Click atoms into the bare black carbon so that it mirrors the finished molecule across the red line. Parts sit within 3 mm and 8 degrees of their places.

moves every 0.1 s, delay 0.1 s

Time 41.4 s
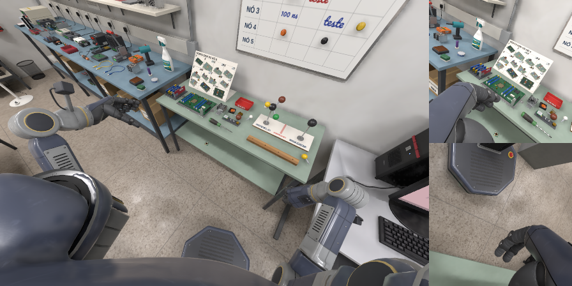C554 R586657298527575561427557462053t515513624i524581625m506581626r490540566l478539559e550634228 L427588345574561527533502406096t515512623i521394624m504394625r487393622l472396602e411621268 E513553

B464487528
B470489523
B477492517
B485495511
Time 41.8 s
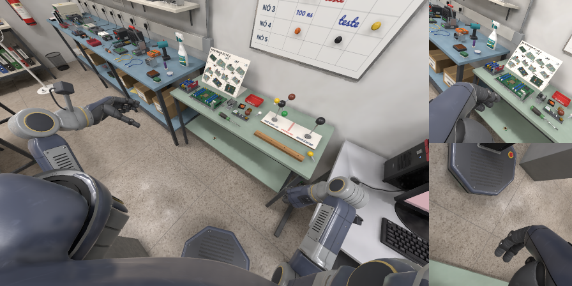C554 R586657298527575561427557462053t515513624i524581625m506581626r490540566l478539559e550634227 L427588345574561527533502406096t515512623i521394624m504394625r487393622l472396602e411621265 E513553

B492497506
hold
hold
hold
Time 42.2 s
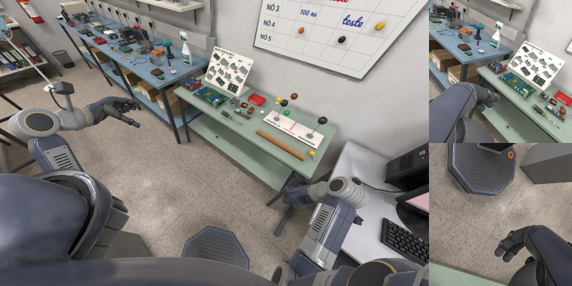C554 R586657298527575561427557462053t515513624i524581625m506581626r490540566l478539559e550634226 L427588345574561527533502406096t515512623i521394624m504394625r487393622l472396602e411621263 E513553

hold
hold
hold
hold
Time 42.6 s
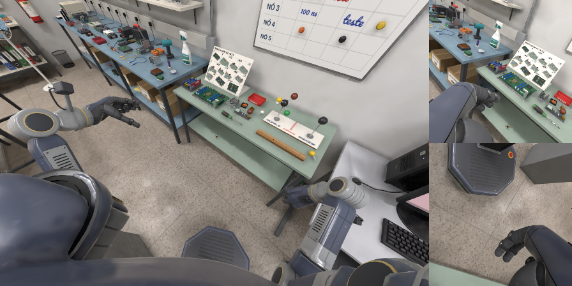C554 R586657297526575561427557462053t515513624i524581625m506581626r490540566l478539559e550634225 L427588344574561527533501406096t515512623i521394624m504394625r487393622l472396602e410621262 E513553

hold
hold
R500501499
R500503498e500503500 L500502498e500503500
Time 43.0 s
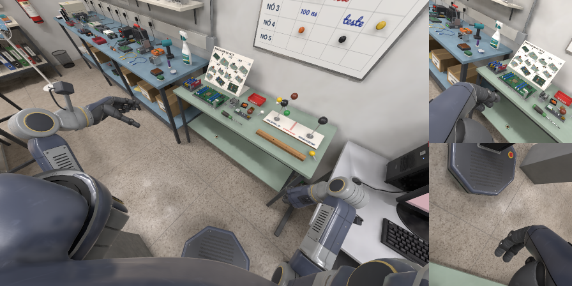C554 R586657297527575561427557462053t515513624i524581625m506581626r490540566l478539559e550634225 L427588344574561527533501406096t515512623i521394624m504394625r487393622l472396602e410621262 E513553

R500506498e501507500 L500506498e500507500
R501510499e501511501 L501510498e500511500
R501513500e501514501 L501513499e500514500
R500516499e501517501 L500516499e499517501
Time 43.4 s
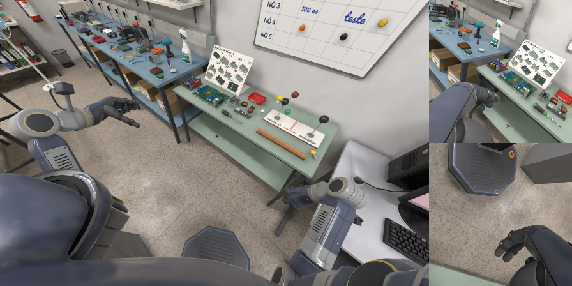C554 R586658297527575561427557462053t515513624i524581625m506581626r490540566l478539559e550633225 L427588344574561527533501406096t515512623i521394624m504394625r487393622l472396602e411621263 E513553

R500519499e500520500 L500519499e500520500
R500522499e499520499 L501522499e502522499
R500525499e498520498 L501524498e504523498
R501524499e499520499 L501523498e503522499
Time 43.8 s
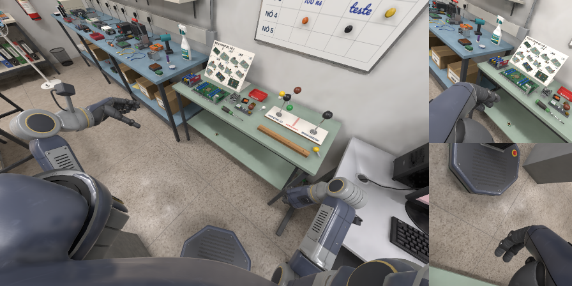C554 R586658297527575561427557462053t515513624i524581625m506581626r490540566l478539559e550634225 L427589344574561527533501406096t515512623i521394624m504394625r487393622l472396602e411622262 E513553

R501521498e500520500 L500519499e500520500
R500519499e500520500 L500518499e499519501
R500519499e501520500 L500518499e499520500
R501519499e501520501 L501519499e500520500
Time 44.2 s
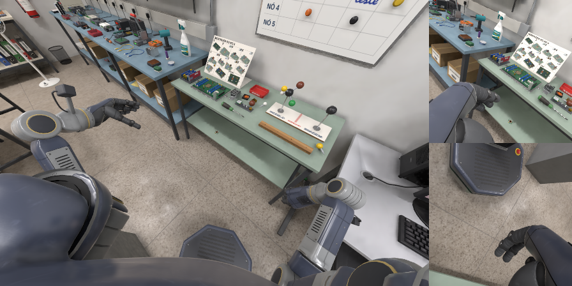C554 R586659297526575561427557462053t515513624i524581625m506581626r490540566l478539559e549634224 L427589344574561527533501406096t515512623i521394624m504394625r487393622l472396602e412622262 E513553

R500520499e500520500 L501520498e501520500
R500519499e500520500 L501519498e500520500
R500520499e500520500 L500519499e500520500
R501519499e501520501 L500519499e499519500
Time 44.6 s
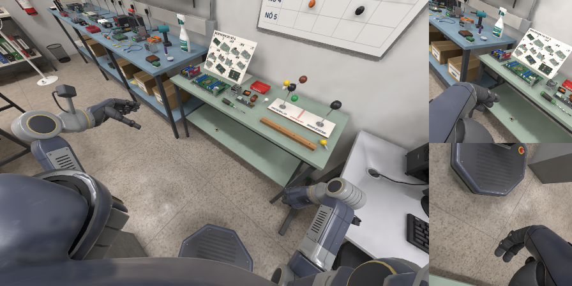C554 R586659297526575561427557462053t515513624i524581625m506581626r490540566l478539559e549634224 L427590344574561527533501406096t515512623i521394624m504394625r487393622l472396602e412622262 E513553

R501519499e501520501 L500518499e499519501
R500520499e500520500 L500519499e500520500
R500520499e500520500 L501520499e500520500
R500519499e501520501 L501519499e500520500
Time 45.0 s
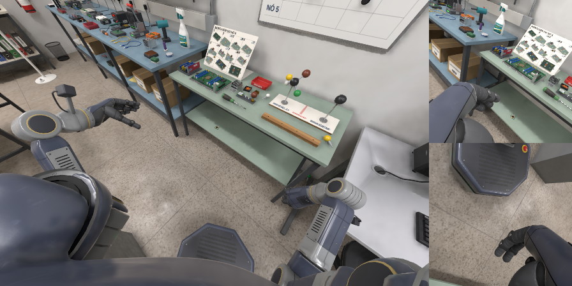C554 R586659297527575561427557462053t515513624i524581625m506581626r490540566l478539559e549634224 L427589344574561527533502406096t515512623i521394624m504394625r487393622l472396602e412622262 E513553

R501518499e501520501 L501518498e499519501
R501520499e500520500 L500519498e500520500
R500520499e500520500 L500519499e500520500
R500519499e500520500 L500519499e500520501
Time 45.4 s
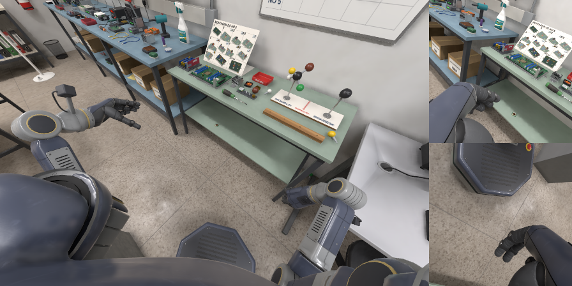C554 R586659297527575561427557462053t515513624i524581625m506581626r490540566l478539559e549632224 L427589344574561527533501406096t515512623i521394624m504394625r487393622l472396602e412621262 E513553

R500520499e500520500 L501520499e500520500
R500520499e500520500 L501519499e500520500
R500520499e500520500 L500519499e500520500
R500519500e501520501 L500519499e499520500
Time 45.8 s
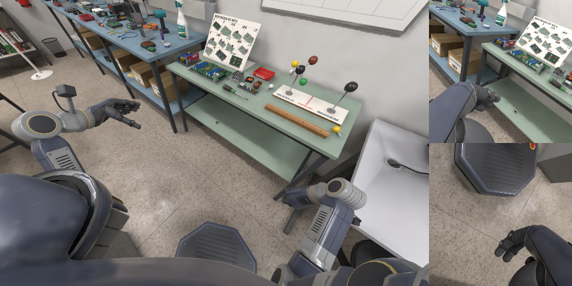C554 R586659297527575561427557462053t515513624i524581625m506581626r490540566l478539559e549632224 L427589344574561527533502406096t515512623i521394624m504394625r487393622l472396602e412621262 E513553

R500519500e501520501 L501519499e500520500
R501520499e500520500 L501519499e500520500
R501520499e500520500 L500519499e500520500
R500519499e500520500 L500518499e499520501
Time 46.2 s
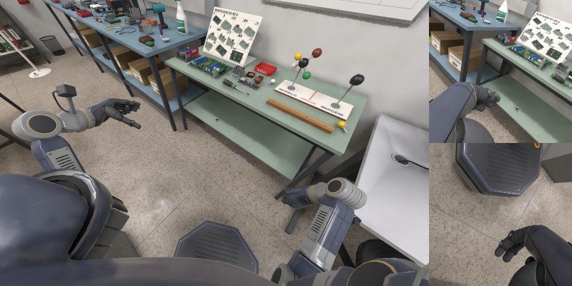C554 R586659297526575561427557462053t515513624i524581625m506581626r490540566l478539559e549632224 L427590344574561527533501406096t515512623i521394624m504394625r487393622l472396602e412621262 E513553

R500519499e500520500 L500519499e500520500
R500520499e500520500 L501519499e500520500
R500520499e500520500 L501520499e501520500
R501520499e500520500 L500519499e500520500
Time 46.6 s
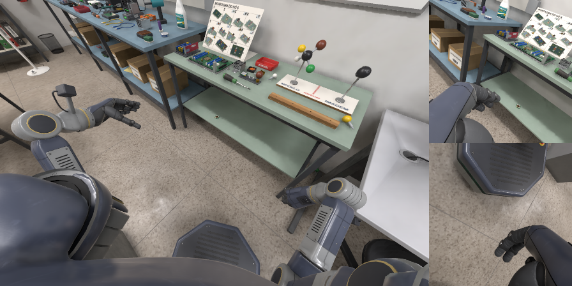C554 R586659297527575561427557462053t515513624i524581625m506581626r490540566l478539559e549632224 L427589344574561527533501406096t515512623i521394624m504394625r487393622l472396602e412621262 E513553

R501519499e501520500 L500519499e500520500
R500519500e501520501 L500518498e499520500
R500517500e501520501 L501517498e498519501
R501514499e502520502 L500514499e495517502
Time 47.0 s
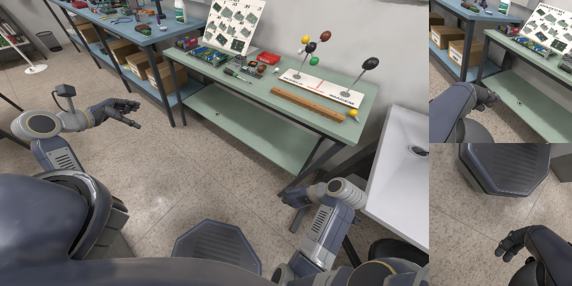C554 R586659298526575561427557462053t515513624i524581625m506581626r490540566l478539559e549632224 L427589344574561527533501406096t515512623i521394624m504394625r487393622l472396602e412621262 E513553

R500510499e502516502 L500510499e496513502
R500507499e501509501 L500506499e499508501
Re500503500 L501503499e500503500
hold
